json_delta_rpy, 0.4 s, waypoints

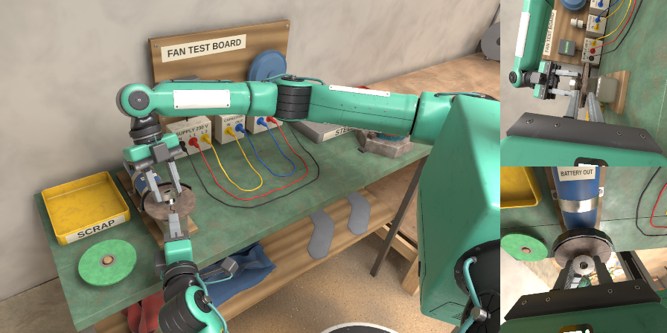R 666 33 121, -40 23 -89, -49 -87 0, 40. L 618 92 97, 57 -82 0, 0 0 -100, 17. Camera 328 533 656, 23 -76 -61, -94 -33 6

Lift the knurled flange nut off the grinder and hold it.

{"right": {"position": {"x": 0.0, "y": -1.0, "z": 18.9}, "rotation": {"roll": -0.2, "pitch": -0.4, "yaw": 0.0}, "grip": 0.26}, "left": {"position": {"x": 0.1, "y": 0.1, "z": -0.1}}}
